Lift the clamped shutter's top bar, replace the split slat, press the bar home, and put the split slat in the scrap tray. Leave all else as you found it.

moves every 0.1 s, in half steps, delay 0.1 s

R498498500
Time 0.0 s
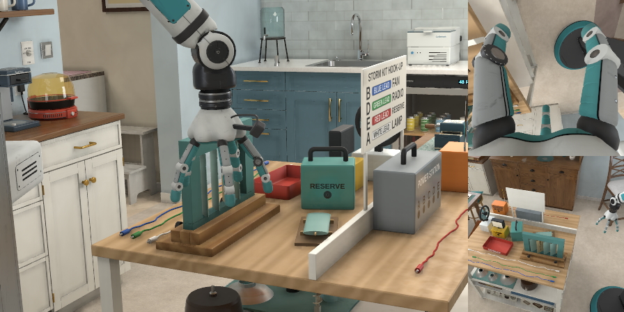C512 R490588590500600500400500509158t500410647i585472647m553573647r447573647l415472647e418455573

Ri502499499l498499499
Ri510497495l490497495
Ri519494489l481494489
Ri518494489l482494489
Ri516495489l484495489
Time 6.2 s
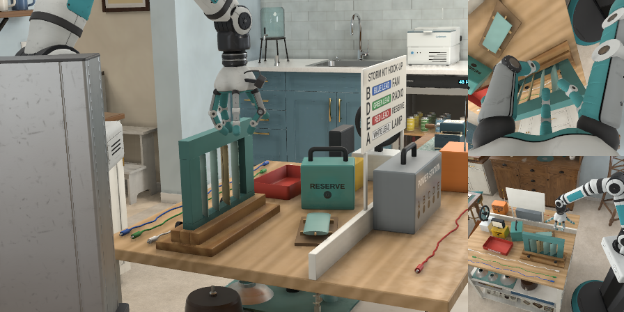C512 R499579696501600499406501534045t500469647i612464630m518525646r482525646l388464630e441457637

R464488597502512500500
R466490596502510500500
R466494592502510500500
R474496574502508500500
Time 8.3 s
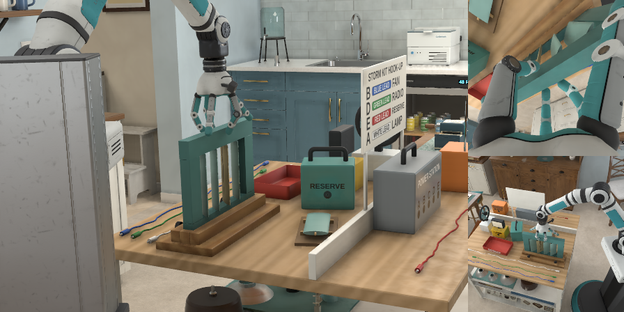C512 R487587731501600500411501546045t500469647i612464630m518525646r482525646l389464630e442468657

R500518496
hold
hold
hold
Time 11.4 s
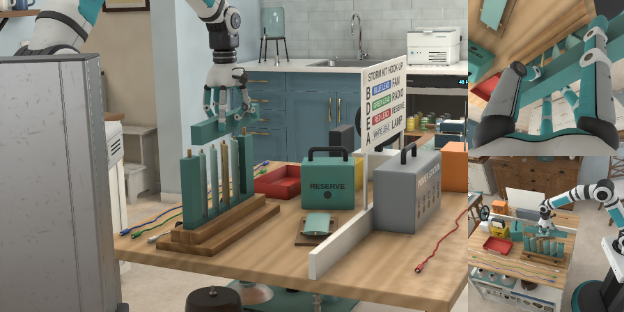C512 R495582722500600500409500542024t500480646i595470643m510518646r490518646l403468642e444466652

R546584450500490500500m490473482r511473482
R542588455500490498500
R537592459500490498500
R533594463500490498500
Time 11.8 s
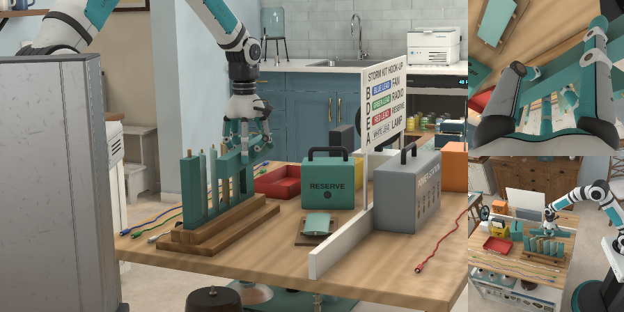C512 R506601712500600500406500535024t500480646i595470643m510517646r490517646l403468642e454472654

R529596466500492498500r510473483
R529598468500492498500
R529598470502490498500
R522594476502492498500t500531477m491473483r509473483
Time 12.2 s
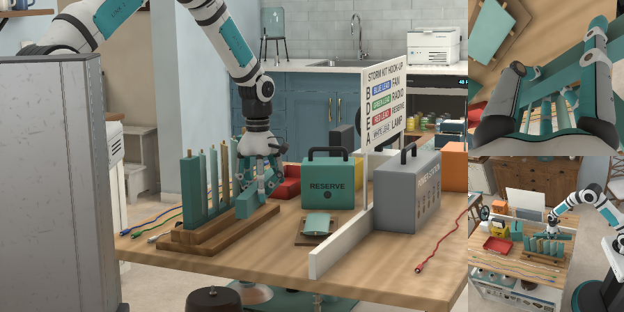C512 R513623704500600500404500528024t500480646i595470643m510517646r490517646l403468642e464484658

R513588483500494498500
R505568490
R500546496
R498528498
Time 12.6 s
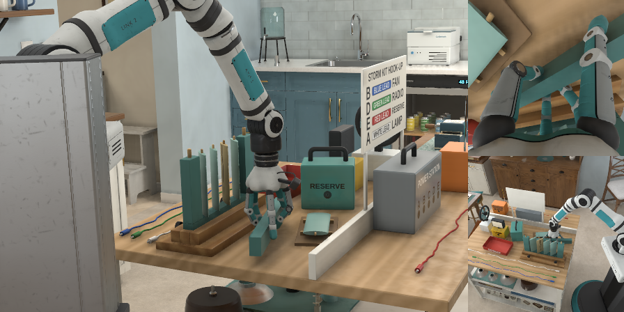C512 R517643701500600500403500523024t500480646i595470643m510517646r489517646l403468642e472497661

R498518498
Rm492473483r508473483
R498500498
hold
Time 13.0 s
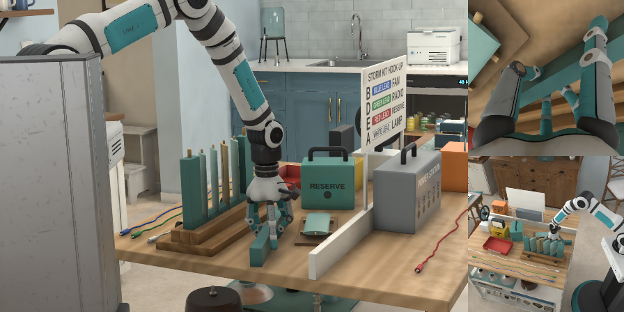C512 R517647701501600500403501523024t500480646i595470643m511517646r489517646l403468642e473501662

hold
Rt500517490i503499498m494487493r506487493l499500499
R498498500t500501500i501500500m500499500r500499500l499500500
R498496500t500499500m501500500r499500500
R498496498m501500500r499500500l499499499
R498496498t500500499m500500499r499500499
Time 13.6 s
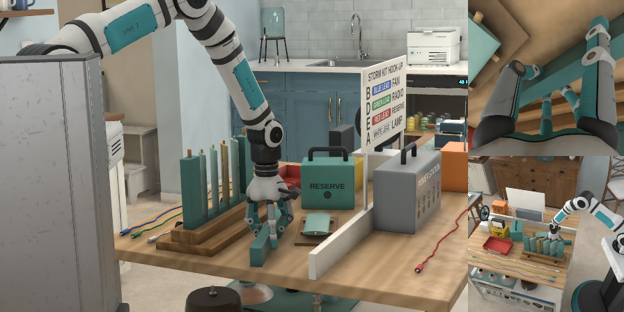C512 R517647701501600500403501523028t500477647i595470643m511518647r489518647l403468642e473501662

R498492498t500500499m501501499r499501499l499500500
R498476498t500496499i504498497m504504499r496504499l496499498
R498458498t500493500i510496493m506506500r494506500l491498493
R498436500500502500500t500494500i512496491m505504501r495504501l494498495
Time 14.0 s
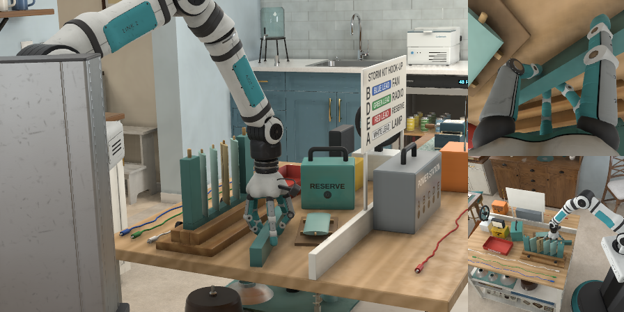C512 R517644701501600500403501523034t500475646i597469642m513520646r487521646l401467641e472499661

R496422502500506500500t500498501i512496491l492498494
R491422507500518500500i508497493l491497493
R489430513500530502500t500501500i506498494
R489438517500536502500l496499496
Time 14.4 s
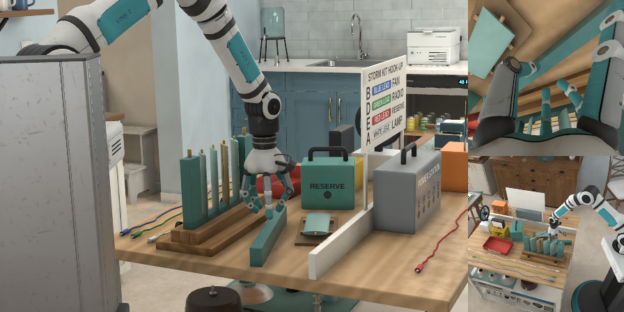C512 R516629702501600500406501533043t500471647i610464632m517524647r483524647l390464632e468488658

R491444517500536500500i502499498l497499497
R489446515500536500500
R489446515500536500500l496499496
R489446515500536500500
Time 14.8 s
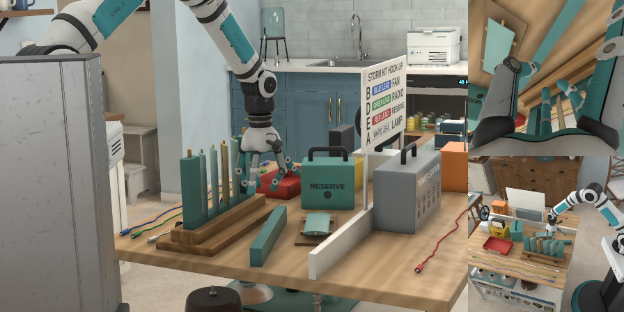C512 R514616706501600500418500557042t500471646i613463629m517524647r483524647l390464631e463481656

R489448517500536500500
R489450517500538500500
R489450517500538502500
R489452515500536502500l498499498
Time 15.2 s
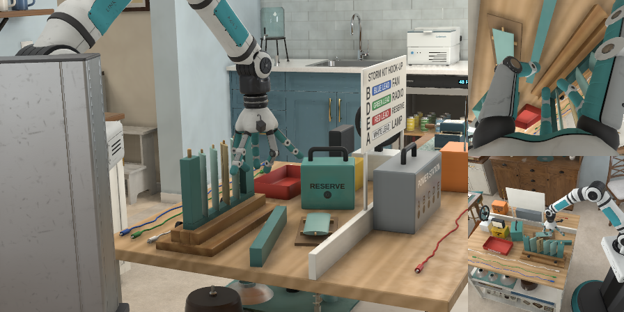C512 R511605710501600500438501578042t500471646i613463629m517524647r483524647l389464631e458476655

R489454517500536500500
R489458517500536502500l497499497
R489460517502536502500
R489464515502536502500
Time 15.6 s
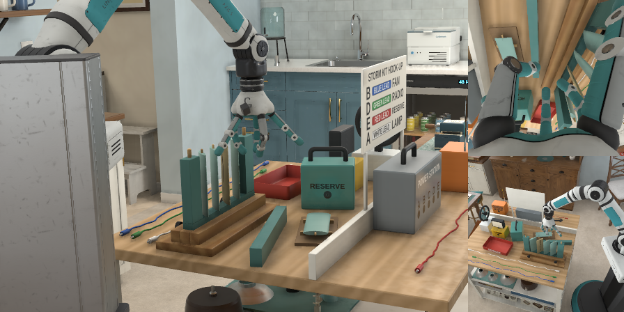C512 R509595715500600500465500594042t500471646i613463629m517524647r483524647l389464631e454472653

R489466515500536502500
R489472517500536500500
R487478517500536500500
R485482515500536502500
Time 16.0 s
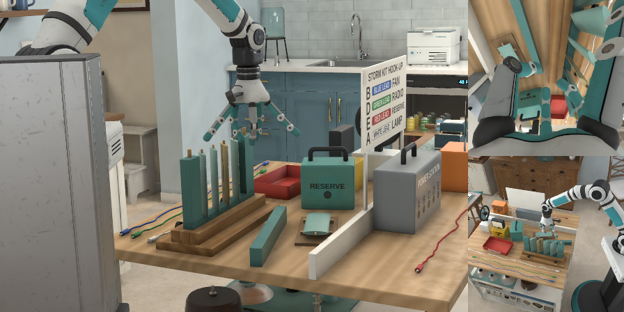C512 R507590718499600500489500599042t500471646i613463629m517524647r483524647l389464631e452471653

R485486515500536502500
R485492513500536500500
R485496515500536500500
R485496515500536500500
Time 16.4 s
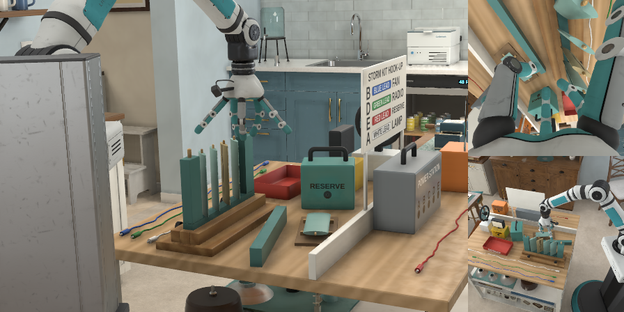C512 R504588722499600500516500599042t500471646i613463629m517524647r483524647l389464631e450470654

R485498515498536500500
R485498513498536500500
R485498513500536500500
R485496515500536498500
